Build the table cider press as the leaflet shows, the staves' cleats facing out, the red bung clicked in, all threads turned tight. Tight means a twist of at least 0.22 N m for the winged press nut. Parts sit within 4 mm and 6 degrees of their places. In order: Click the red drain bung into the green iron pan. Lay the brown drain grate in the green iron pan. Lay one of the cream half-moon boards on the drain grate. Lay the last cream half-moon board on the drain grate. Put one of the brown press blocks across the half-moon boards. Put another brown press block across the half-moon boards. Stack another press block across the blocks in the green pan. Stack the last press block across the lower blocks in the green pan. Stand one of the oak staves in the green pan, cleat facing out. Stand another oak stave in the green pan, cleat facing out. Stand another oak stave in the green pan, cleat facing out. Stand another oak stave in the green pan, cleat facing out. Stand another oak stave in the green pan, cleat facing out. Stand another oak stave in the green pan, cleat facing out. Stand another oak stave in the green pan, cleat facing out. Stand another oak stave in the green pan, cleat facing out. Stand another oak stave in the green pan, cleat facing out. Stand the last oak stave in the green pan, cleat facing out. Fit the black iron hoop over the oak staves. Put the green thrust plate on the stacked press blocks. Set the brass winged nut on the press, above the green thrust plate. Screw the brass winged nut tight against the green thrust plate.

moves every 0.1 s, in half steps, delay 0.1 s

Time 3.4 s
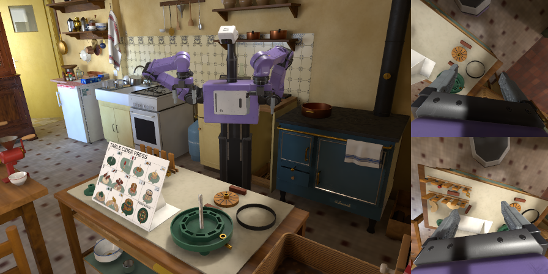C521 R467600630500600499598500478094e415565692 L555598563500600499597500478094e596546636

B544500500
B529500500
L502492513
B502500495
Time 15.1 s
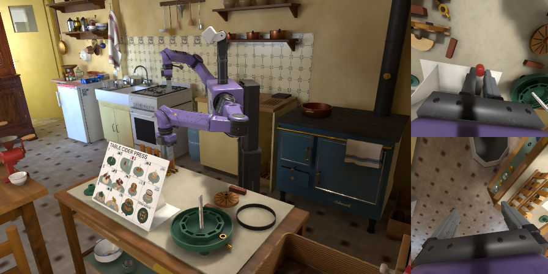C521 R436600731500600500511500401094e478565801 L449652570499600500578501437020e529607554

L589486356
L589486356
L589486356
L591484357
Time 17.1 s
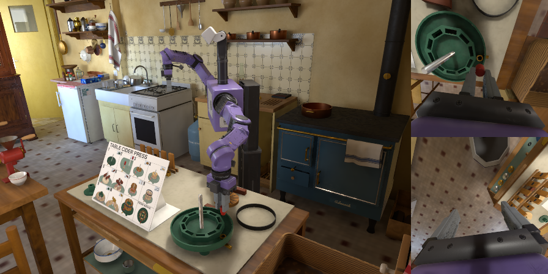C521 R436600731500600500511500401094e478565801 L507664475500600501577500436020e531610555

L503608499
L503574499
hold
hold
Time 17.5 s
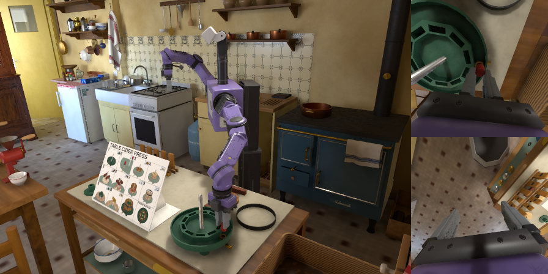C521 R436600731500600500511500401094e478565801 L507678475500600501577500436020e530611555

hold
hold
hold
L495516503503500499500
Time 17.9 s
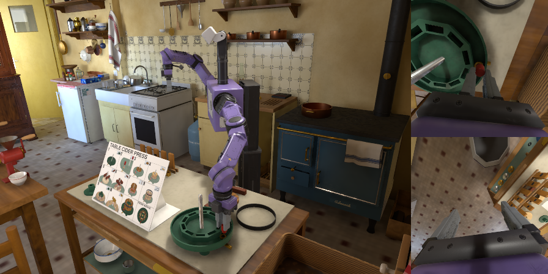C521 R436600731500600500511500401094e478565801 L508678475500600500577500436020e529611555

L491522495501500498500e449488497
L492524491e439488500
L495520488e448498500
L497518491497500501500e463508503
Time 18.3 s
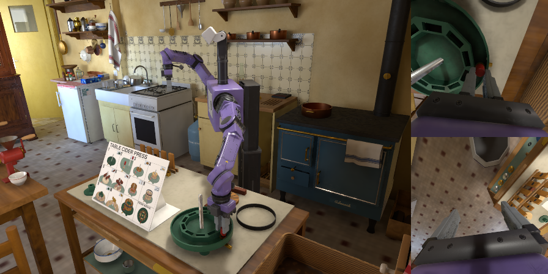C521 R436600731500600500511500401094e479565801 L506682474501600501577500436020e521609554

Re500498500 L499520496e477514501
L499522496
hold
hold
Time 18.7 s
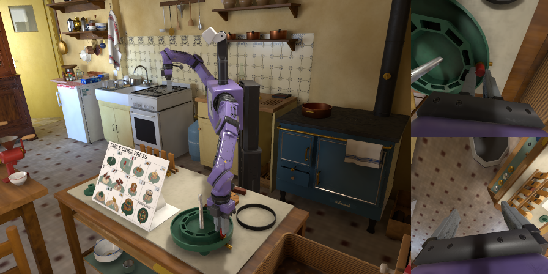C521 R436600732500600500511500401094e479565801 L506682474500600500577500436020e518611554

L501520498500500500500
hold
hold
hold
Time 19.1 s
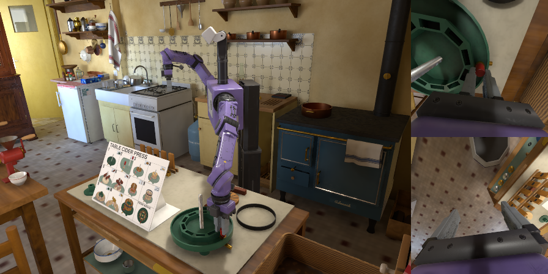C521 R436601732500600500511500401094e479565801 L506682474500600499577500436020e518611554

L501510498
L501502498502500501513e515488500
L501500498e516488501
L500498500500500500500e515492498
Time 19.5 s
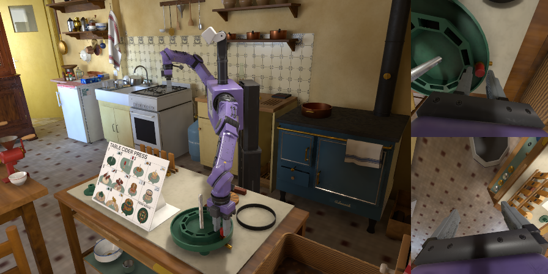C521 R436600731500600500511500401094e479565801 L506683473500600500577500436033e519610554

hold
L503494505
L506490506500500500500e525500500
L504488508e544506501
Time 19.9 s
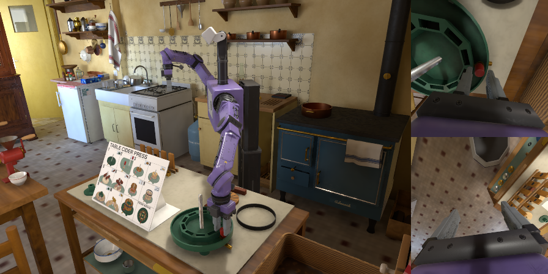C521 R436600732500600500511500401094e479565801 L506682474501600500577500436033e520609554

L503484509502500501500e558514503
L504482508500500500500e549520505
L505484504498500499500
hold
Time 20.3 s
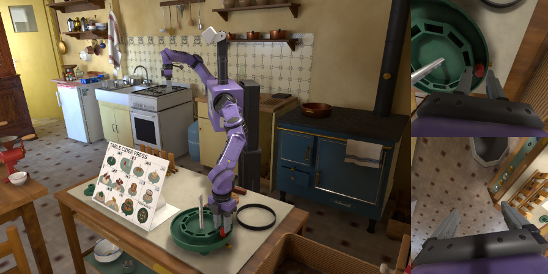C521 R436600731500600500511500401094e479565801 L507679475500600501577501436033e529612555

hold
hold
hold
L500500500500500500467
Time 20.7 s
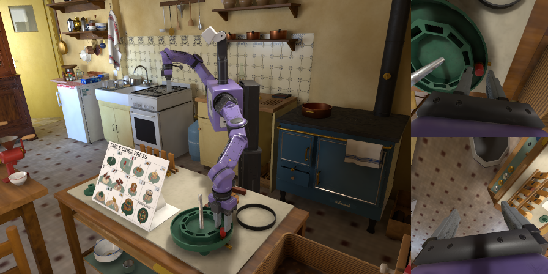C521 R436600731500600500511500401094e479565801 L507679475500600500577500436033e530612555

hold
hold
hold
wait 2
L500508500
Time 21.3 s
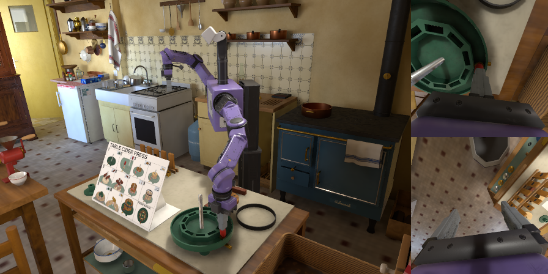C521 R436600731500600500511500401094e479565801 L507679475500600500577500436000e530612555

L500516500
L500522500
L500522500
L500530500
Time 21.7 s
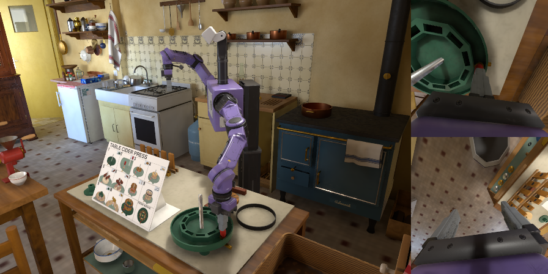C521 R436600732500600500511500401094e478565801 L507680475500600500577500436000e528611555

L499534496
L499534496
L497534495
hold
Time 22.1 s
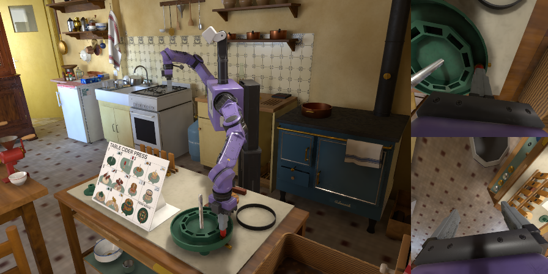C521 R436601733500600499511499401094e478565801 L508680475500600499577499436000e526610554

R498498487
hold
hold
hold
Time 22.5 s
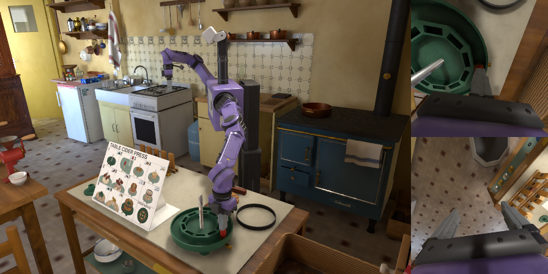C521 R436601733500600499511499401094e479565801 L508680475501600500577499436000e525610554

hold
R496498486 L497516497e525514501
L499498496502500501534e532518506
L499494496e532516506
hold
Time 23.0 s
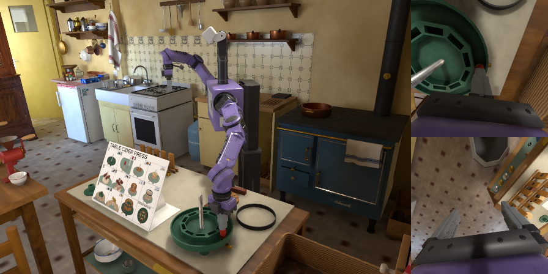C521 R436601733500600499511499401094e479565801 L507680475501600500576499436000e527611554

hold
hold
L499506502
L501520498
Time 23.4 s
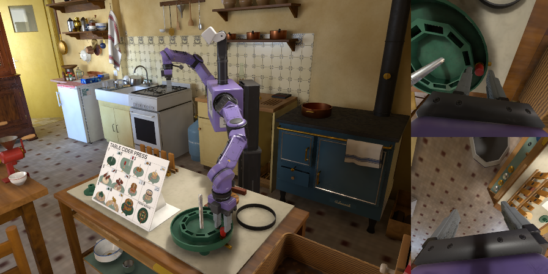C521 R436600732500600500511500401094e479565801 L507679475500600500576500435034e529612555

hold
L501512498
hold
hold
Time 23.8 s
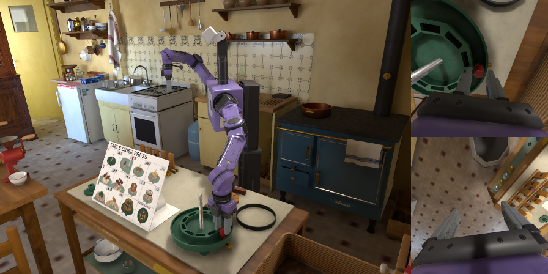C521 R436600731500600500511500401094e479565801 L507682475501600500576500436034e528612555

hold
L500500500500500500466
hold
L500500500
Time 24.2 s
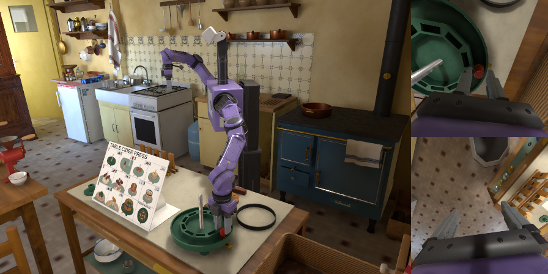C521 R436600731500600500511500401094e479565801 L507682475500600500576500436021e528612555

hold
hold
hold
L500488500
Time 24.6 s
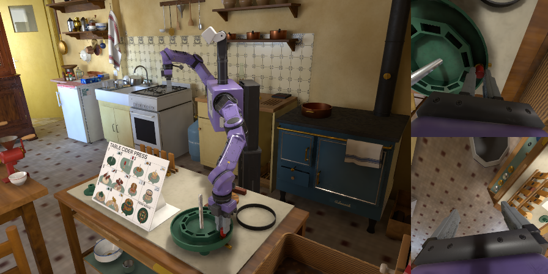C521 R436600731500600500511500401094e479565801 L507682475500600500577500436020e528612555

L500476500
L500474500
hold
hold
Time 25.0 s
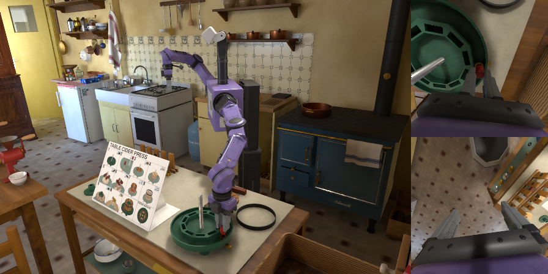C521 R436600731500600500511500401094e479565801 L507679475500600500577500436020e529612555

hold
hold
hold
L497512501
L496522499497500501500
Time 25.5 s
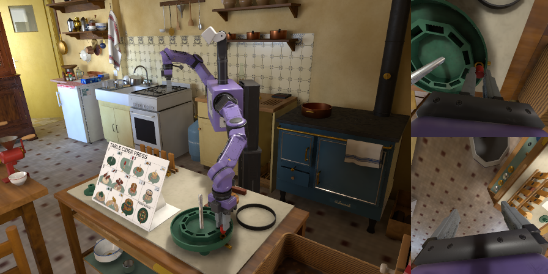C521 R436600731500600500511500401094e479565801 L507679475500600500577500436020e529612555

L496528499
L497528497e480494496
L499526497e471486497
L501522498e470484497
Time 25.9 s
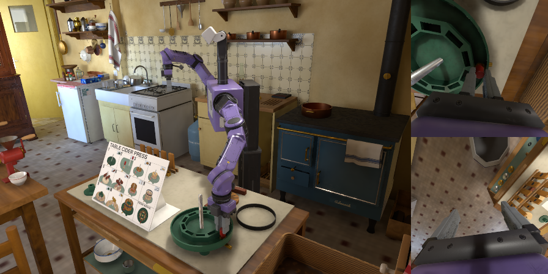C521 R436600732500600500511500401094e479565801 L507682475500600499576500436020e528612555

Le482490498
L505522497
hold
hold
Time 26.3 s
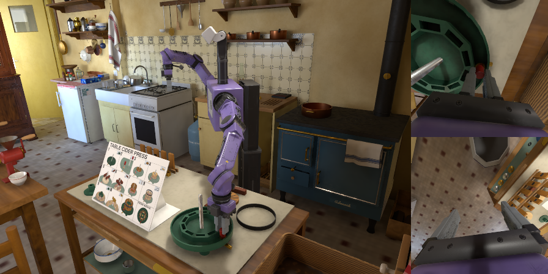C521 R436601732500600500511500401094e479565801 L506683474500600499577499436020e524609554

hold
hold
L503508503e508508500
L503502503503500499513e515512500
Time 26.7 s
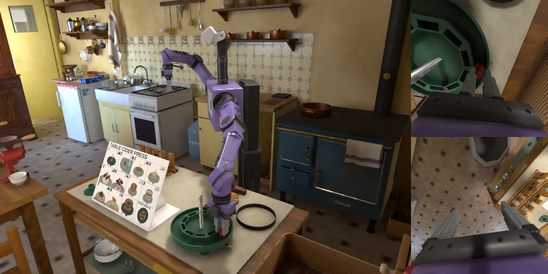C521 R436601732500600500511500401094e479565801 L506683474500600498576499436020e524609554

L504500501e515512500
hold
hold
L497494503
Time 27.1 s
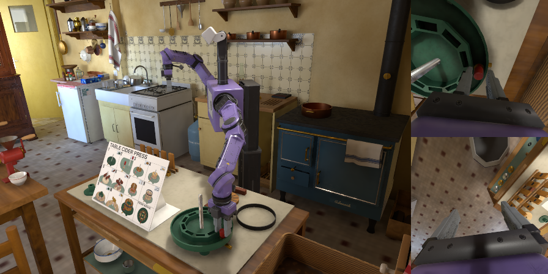C521 R436600731500600500511500401094e479565801 L507684474500600499576500435033e526611554

L498486506502500501500e516512503
L500474506e530518505
L505472504
L506478500
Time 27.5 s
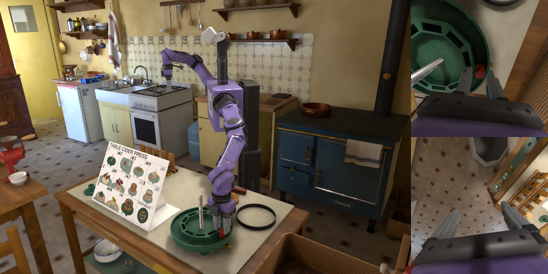C521 R436600731500600500511500401094e479565801 L507680475500600500576501435033e529613555

hold
hold
hold
L500500500498500499467
